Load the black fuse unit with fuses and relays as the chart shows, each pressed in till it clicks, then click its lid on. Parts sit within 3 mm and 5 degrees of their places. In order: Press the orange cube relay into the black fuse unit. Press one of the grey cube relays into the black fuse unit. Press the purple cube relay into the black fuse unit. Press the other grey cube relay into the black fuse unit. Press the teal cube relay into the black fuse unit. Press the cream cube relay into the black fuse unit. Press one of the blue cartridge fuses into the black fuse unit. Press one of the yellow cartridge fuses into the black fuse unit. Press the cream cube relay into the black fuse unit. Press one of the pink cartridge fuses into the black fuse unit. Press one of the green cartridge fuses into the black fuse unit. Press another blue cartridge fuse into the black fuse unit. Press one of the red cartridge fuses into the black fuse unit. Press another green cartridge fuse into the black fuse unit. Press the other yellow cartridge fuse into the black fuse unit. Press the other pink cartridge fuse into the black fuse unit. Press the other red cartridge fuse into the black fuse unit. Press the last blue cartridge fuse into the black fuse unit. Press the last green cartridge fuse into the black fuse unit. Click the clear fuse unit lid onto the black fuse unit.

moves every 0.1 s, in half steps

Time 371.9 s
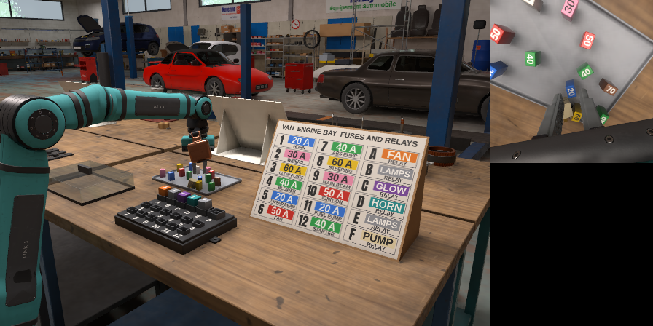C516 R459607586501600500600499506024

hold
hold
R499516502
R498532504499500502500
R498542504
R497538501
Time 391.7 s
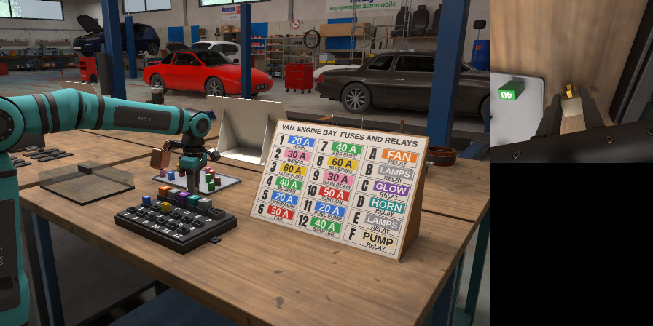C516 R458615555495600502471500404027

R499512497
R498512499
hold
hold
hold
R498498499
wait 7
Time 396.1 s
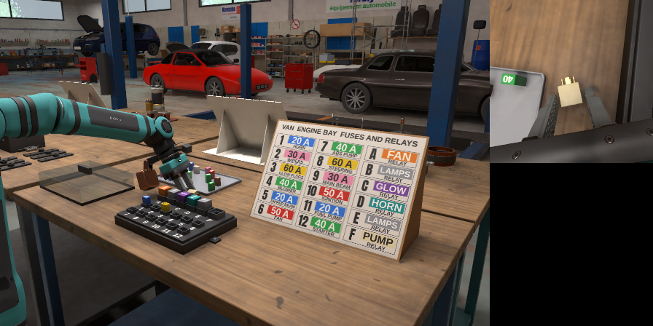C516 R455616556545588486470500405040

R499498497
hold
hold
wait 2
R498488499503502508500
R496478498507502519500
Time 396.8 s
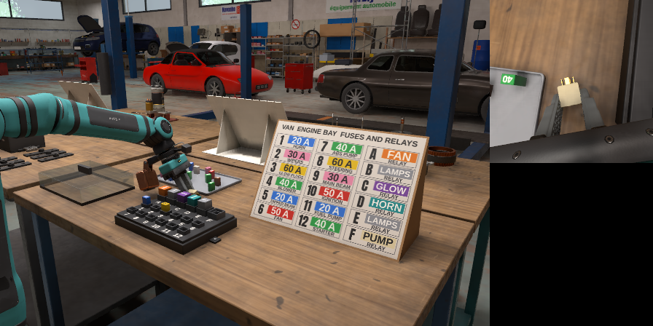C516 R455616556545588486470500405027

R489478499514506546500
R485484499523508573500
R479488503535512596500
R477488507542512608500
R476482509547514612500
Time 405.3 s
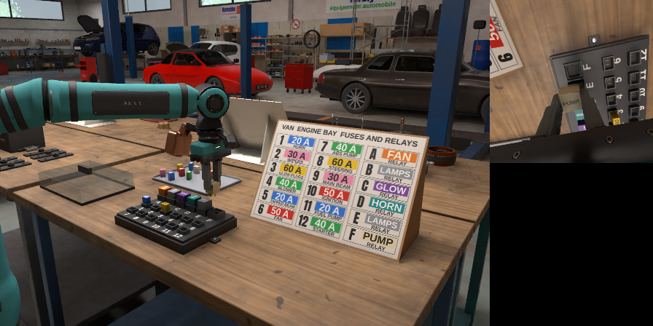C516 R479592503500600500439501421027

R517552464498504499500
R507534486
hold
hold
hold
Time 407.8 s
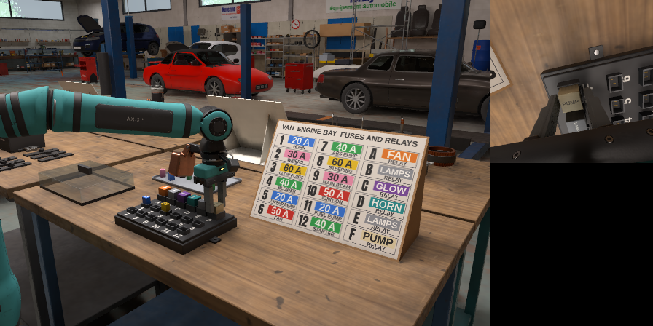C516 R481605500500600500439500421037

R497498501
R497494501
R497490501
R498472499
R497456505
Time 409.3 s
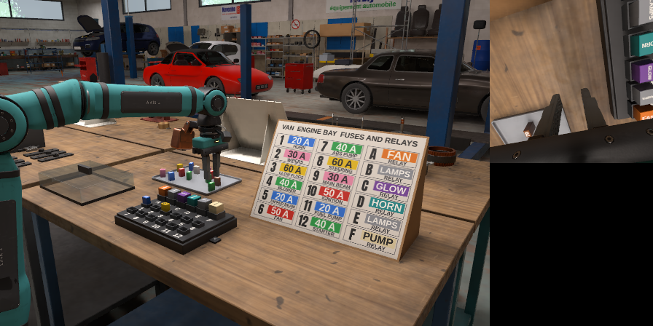C516 R474597547500600499438499422030

R472508672
R472508672
R472508672
R471508674
R471510674
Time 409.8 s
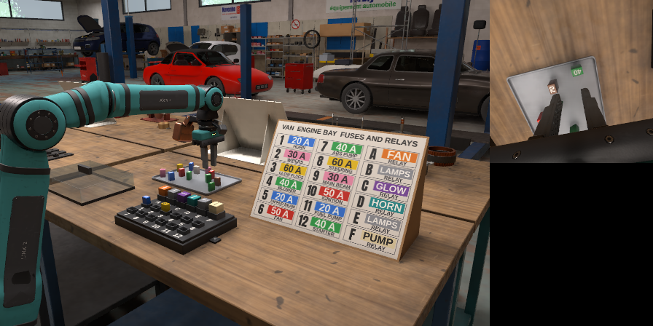C516 R469599581500600499438499422030

R473514671
R474522660
R478528642
R483534602
R490536564
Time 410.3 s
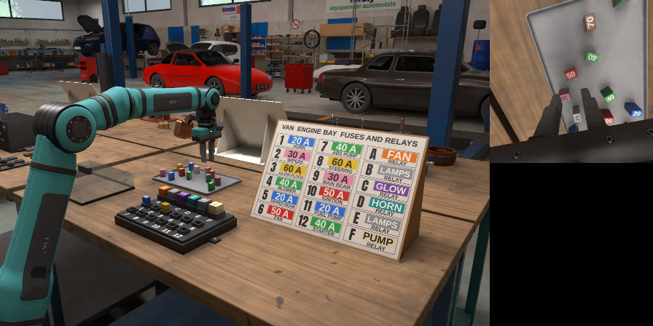C516 R464603611500600499438499422030

R495526529
R498514510
R499504502502502501500
R500500500
hold
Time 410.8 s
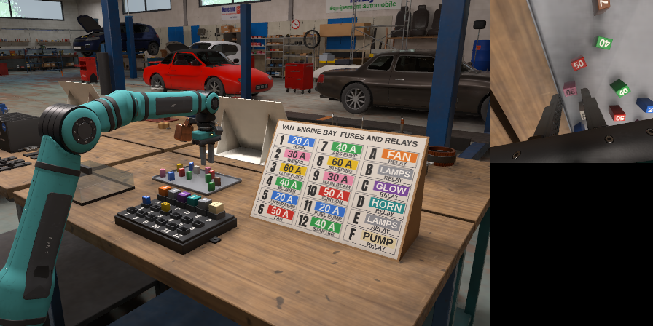C516 R463607615500600500437500422030

hold
hold
hold
R502496496
hold
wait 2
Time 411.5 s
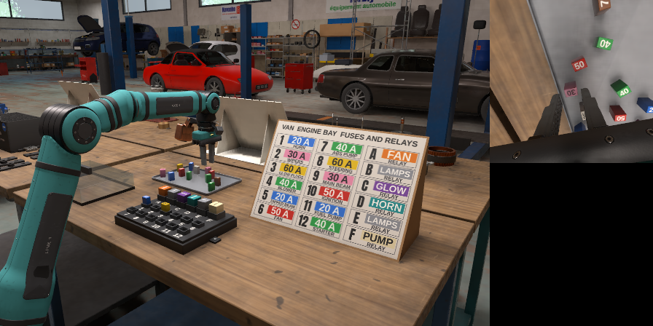C516 R464607615500600500437500422030

hold
R501514498501498498500
R501532498501496498500
R501542498501494498500
R499540497
R499526497500496500500
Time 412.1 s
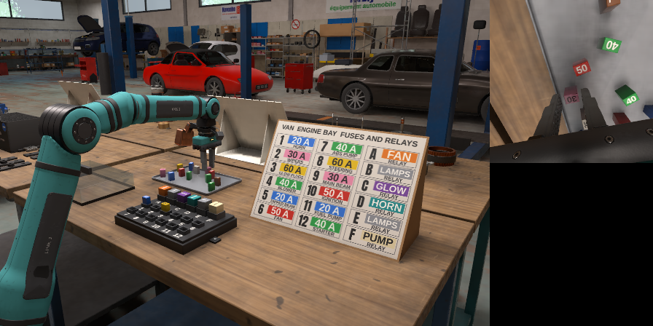C516 R464612615501600500439501421030

R499512497
hold
R501498498500500500470
hold
hold
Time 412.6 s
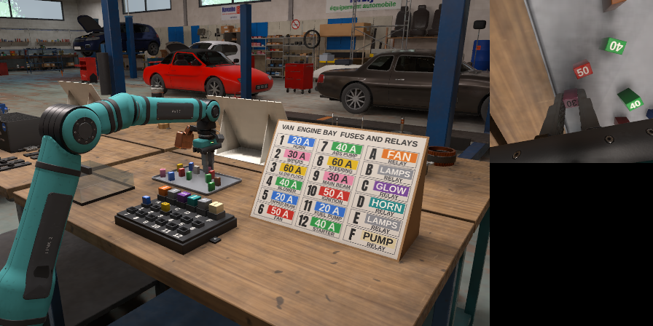C516 R464614615501600500440500420019

hold
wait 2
R499472497
R497444492500504500500
R492408470500512500500
R483390441500524500500
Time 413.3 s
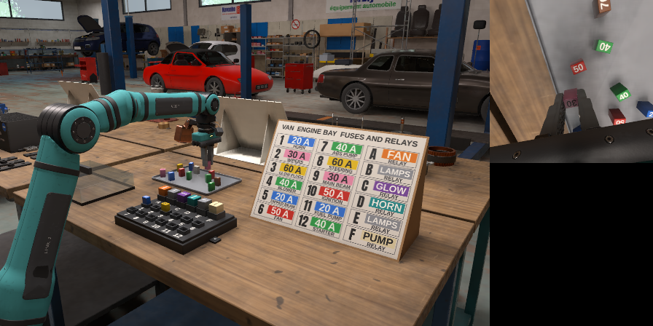C516 R463606613501600500437500422019

R474394406500540500500
R466414376500554500500
R462442354500564500500
R459466342500568500500
R459482337500570500500
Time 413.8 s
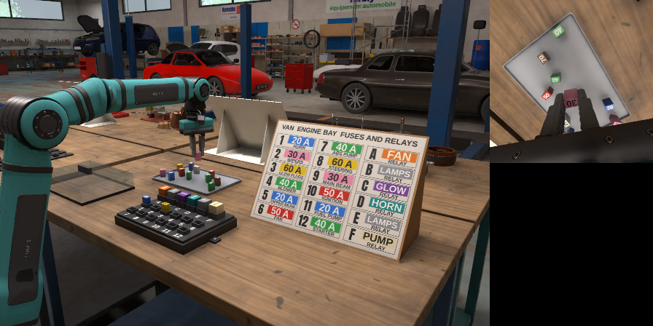C516 R457592588501600500413501452019

R456492336500570500500
R458496336500572500500
R456498336500572500500
R456498336499572502500
R456498336499572502500
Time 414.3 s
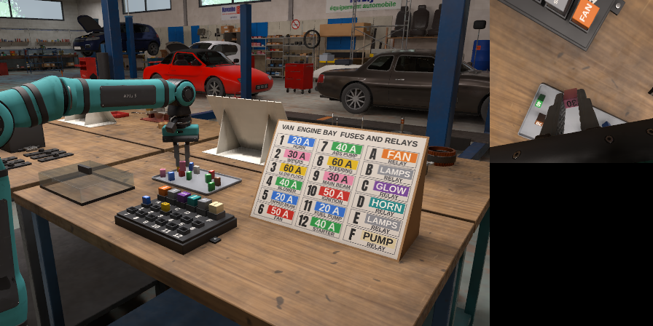C516 R449592556500600500400500499019

R456498336499572502500
R456500336498572499500
R456506336498570499500
R458512341498568499500
R463524359498562499500
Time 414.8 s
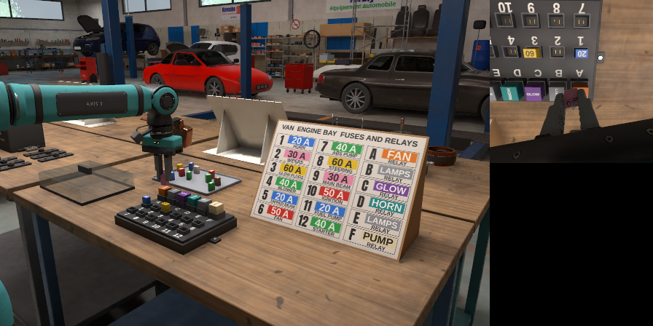C516 R440593524500600500411500546019

R469534384498550499500
R479540422498534499500
R489540457
R495528482
R498514495500502500500
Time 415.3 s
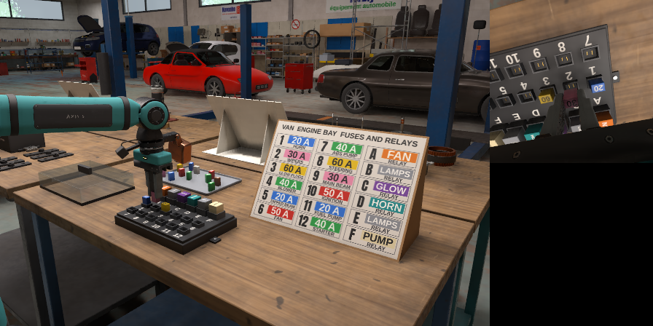C516 R437600512500600500421500562019

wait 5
R498498499
hold
hold
R498506499
R498512499
R498520499
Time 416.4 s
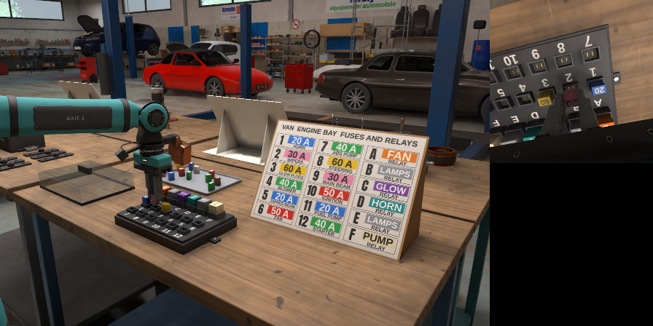C516 R437602512500600500421500562019

R498524499
R498528499
R498528499
R498528499
R498528499
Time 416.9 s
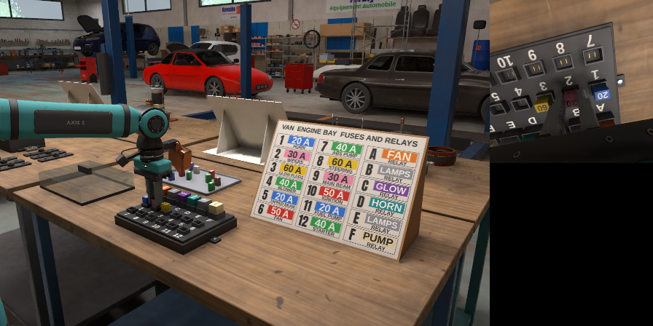C516 R437606512501600500421501562019

R498526499499500502500
R498516499
R498506499
R498498499
R498496499
hold
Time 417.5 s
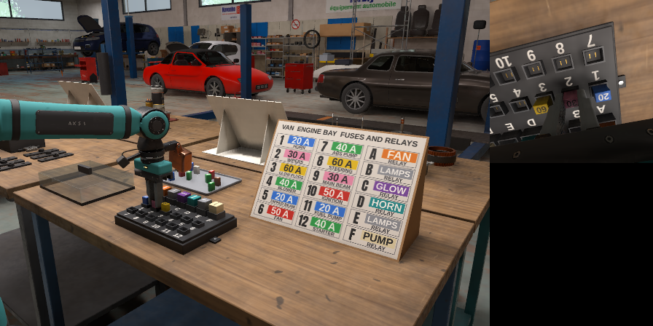C516 R437607512500600499421500562019

hold
hold
R498498499500500500510
R498500499500500500509
hold
R498498499
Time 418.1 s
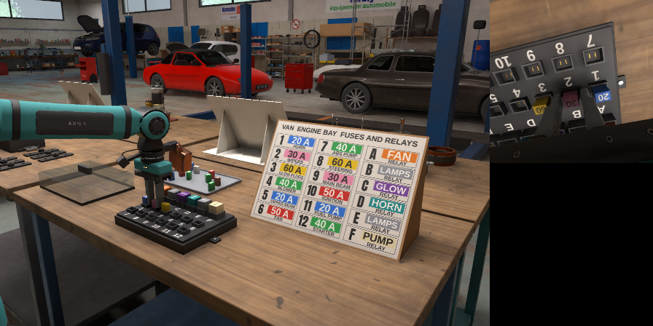C516 R437607512500600499421500562028

R498496499
R498490499
R498472499
R501454503
R514442526
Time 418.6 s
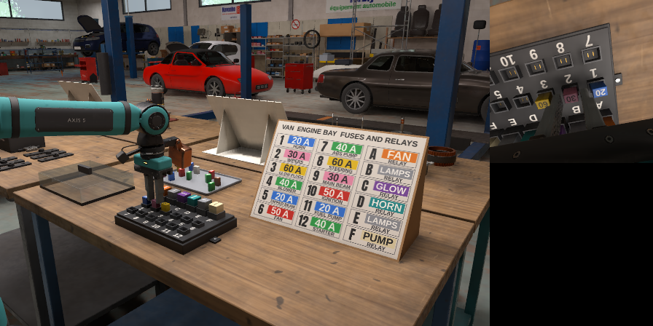C516 R437602512500600499421500562028

R531442557500498500500
R552452591500496500500
R566466617
R577478633500494500500
R580490641502494501496
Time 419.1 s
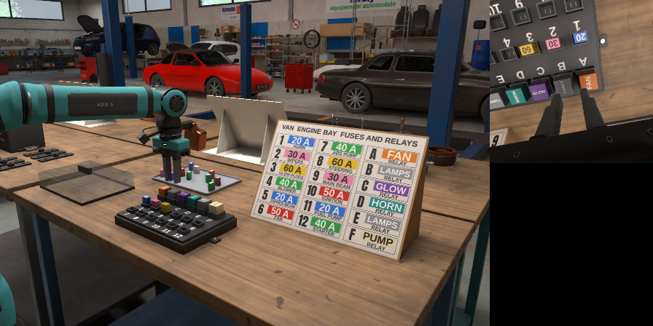C516 R449595532500600499420501560027

R580496644
R580502644503496499500
R581510642501496498500
R579520639501494498500
R570538624
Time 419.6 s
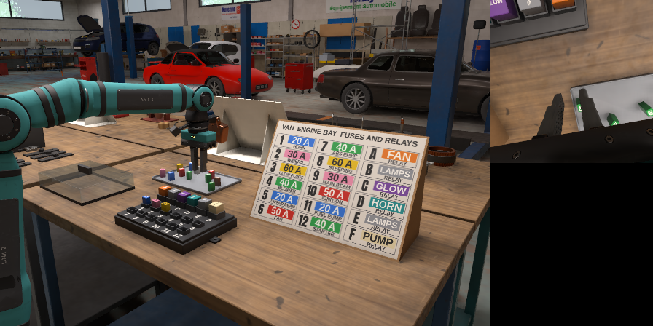C516 R465596560500600499418501557024

R556554602
R535558567503498499500
R519552535
R507534512
R501518503
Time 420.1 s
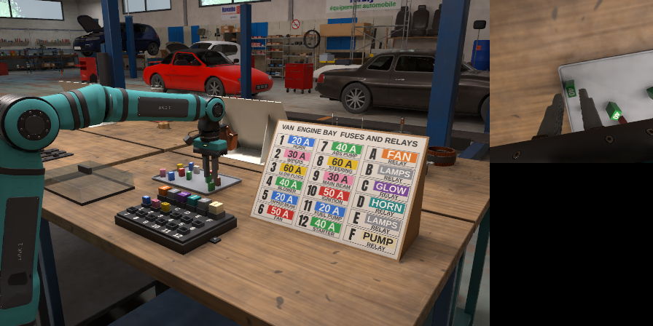C516 R471606571500600500417500556024

R500506500
hold
hold
hold
R499514497
R499530497500502500500
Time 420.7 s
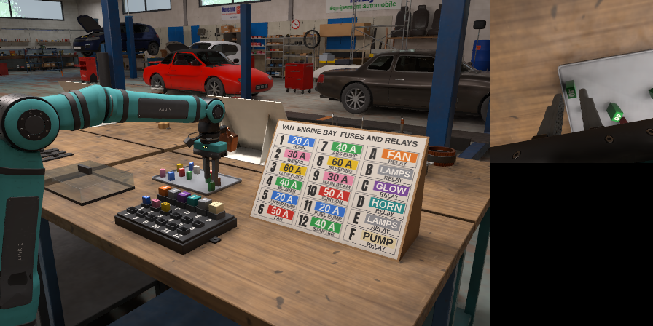C516 R471608571500600500417500556024

R499540497
R499538497
R499526497500502500500
hold
hold
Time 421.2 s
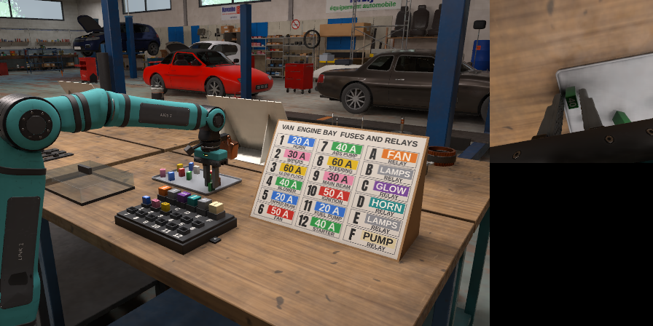C516 R471614571500600500418500557024

R498500499500500500476
hold
hold
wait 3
R497468496
R495438491500496500500
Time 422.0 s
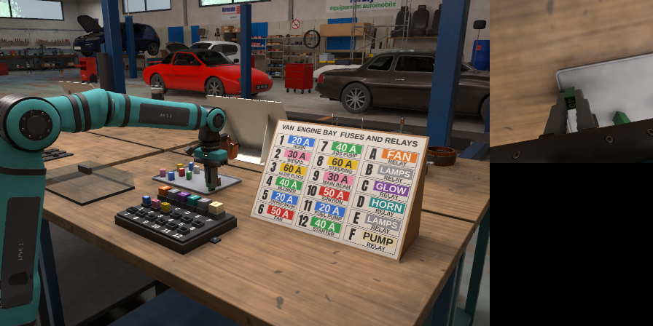C516 R471614571500600500418500557013

R490402464500480500500
R483384432500460500500
R473394392500436500500
R465418362500418500500
R459448342498406499500
